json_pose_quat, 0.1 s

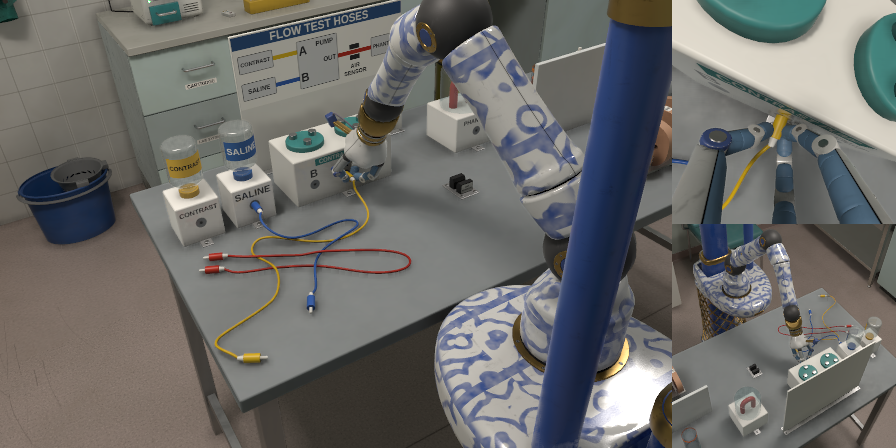R 651 13 52, 51 -2 -86, -5 -100 -1, 5, tips 0 -22 144, 7 1 147, -2 2 146. Base. Camera -356 570 720, 74 -37 -57, -48 -87 -6
{"arm": {"position": [0.651, 0.013, 0.052], "rotation": [0.004, 0.963, -0.027, 0.266], "gripper": 0.005, "thumb": [0.000, -0.022, 0.144], "index": [0.007, 0.001, 0.147], "middle": [-0.002, 0.002, 0.146]}, "base": [0.000, 0.000, 0.000]}

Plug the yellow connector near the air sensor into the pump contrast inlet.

{"arm": {"position": [0.649, 0.012, 0.053], "gripper": 0.007, "thumb": [0.000, -0.033, 0.143], "index": [0.002, 0.001, 0.144], "middle": [-0.002, 0.001, 0.144]}}
